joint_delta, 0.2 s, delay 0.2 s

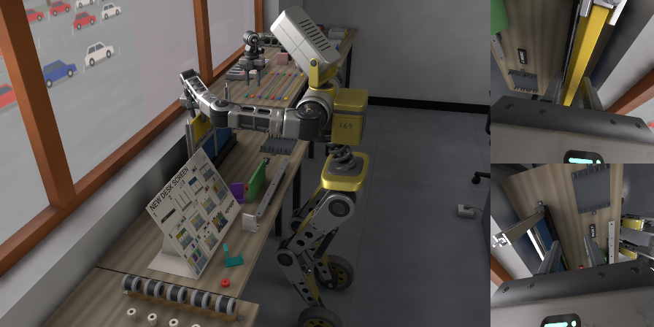R joints 120 60 -100 101 -72 102 -49, 418 -296 347, 0 0 -100, -100 -1 0, 42. L joints 95 11 -82 57 -81 89 -42, 557 18 286, 0 -26 -97, 100 2 0, 34. Torso joints 376. Base. Camera -236 1588 1055, 31 -81 -50, -94 -33 -4

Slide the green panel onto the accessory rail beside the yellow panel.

R460461503604498432632500 L561529529495534578482500 B500500500
